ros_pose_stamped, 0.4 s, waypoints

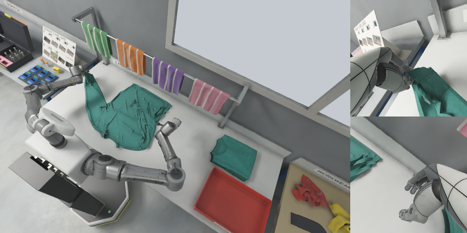R 635 -365 183, 8 1 -100, 100 0 8, 47, tips 13 19 134, 25 82 135, 7 82 135, -11 83 132. L 674 613 108, 13 4 -99, -61 -79 -12, 0, tips 20 -56 130, 29 -67 138, 6 -47 130, -11 -52 131. Base. Camera -33 -627 1461, 50 20 -84, 52 -85 11
right_pose: {position: {x: 0.6352, y: -0.3650, z: 0.1831}, orientation: {x: 0.708, y: 0.705, z: 0.032, w: 0.027}}
right_gripper: {position: 0.0473}
right_thumb: {thumb_x: 0.0134, thumb_y: 0.0190, thumb_z: 0.1343}
right_index: {index_x: 0.0248, index_y: 0.0825, index_z: 0.1352}
right_middle: {middle_x: 0.0067, middle_y: 0.0825, middle_z: 0.1351}
right_ring: {ring_x: -0.0113, ring_y: 0.0831, ring_z: 0.1316}
left_pose: {position: {x: 0.6740, y: 0.6129, z: 0.1077}, orientation: {x: -0.943, y: 0.324, z: -0.056, w: 0.042}}
left_gripper: {position: 0.0000}
left_thumb: {thumb_x: 0.0198, thumb_y: -0.0562, thumb_z: 0.1304}
left_index: {index_x: 0.0291, index_y: -0.0668, index_z: 0.1376}
left_middle: {middle_x: 0.0055, middle_y: -0.0469, middle_z: 0.1301}
left_ring: {ring_x: -0.0111, ring_y: -0.0523, ring_z: 0.1314}
base: {forward: 0.0000, left: 0.0000, turn_left: 0.000}

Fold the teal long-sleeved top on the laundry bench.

right_gripper: {position: 0.0475}
right_thumb: {thumb_x: 0.0131, thumb_y: 0.0189, thumb_z: 0.1343}
left_pose: {position: {x: 0.6707, y: 0.5477, z: 0.1560}, orientation: {x: -0.949, y: 0.304, z: -0.077, w: -0.012}}
left_thumb: {thumb_x: 0.0227, thumb_y: -0.0845, thumb_z: 0.1122}
left_index: {index_x: 0.0196, index_y: -0.0344, index_z: 0.1234}
left_middle: {middle_x: 0.0055, middle_y: -0.0459, middle_z: 0.1294}
base: {forward: 0.0001, left: 0.0000, turn_left: 0.000}
